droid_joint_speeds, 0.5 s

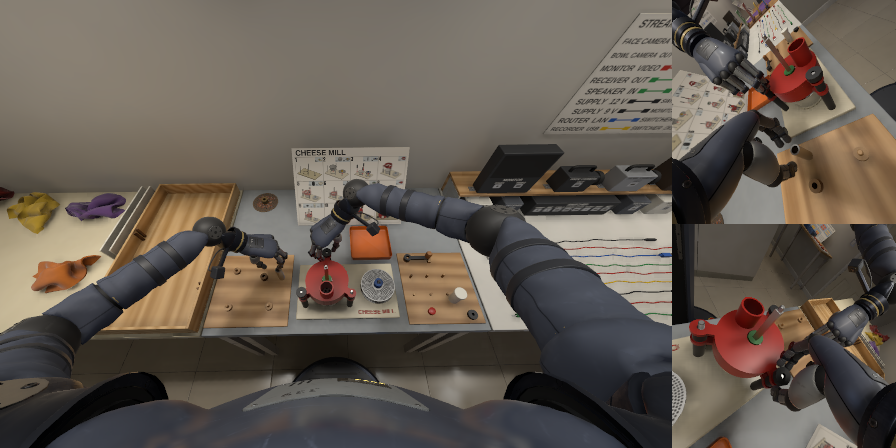R joints 63 15 -90 68 105 -63 -81, 471 26 989, 1 0 -100, -54 84 0, 31, tips 15 24 124, 24 70 125, 7 70 125, -10 40 66, -22 39 59. L joints 24 49 -48 95 82 -56 -57, 442 201 963, 0 0 -100, -18 98 0, 29, tips 15 -24 124, 24 -69 125, 7 -69 125, -10 -40 66, -21 -39 60. Torso joints 924. Base. Head 0 54. Camera 123 -1 1625, 58 0 -81, 0 -100 0

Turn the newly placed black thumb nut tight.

[0.04, -0.14, -0.03, -0.22, 0.08, -0.26, -0.41, 0.90, 0.001, 0.011, -0.002, 0.001, -0.004, 0.001, -0.002, -0.007, 0.000, 0.000, 0.000, -0.003, 0.001, 0.000, -0.001, 0.00, 0.00, 0.00, 0.01, -0.01, 0.00, 0.01, 0.69, 0.000, 0.000, 0.000, 0.000, 0.000, 0.000, 0.000, 0.000, 0.000, 0.000, 0.000, 0.000, 0.000, 0.000, 0.000, -0.001, 0.000, 0.000, 0.000, 0.00, 0.00]
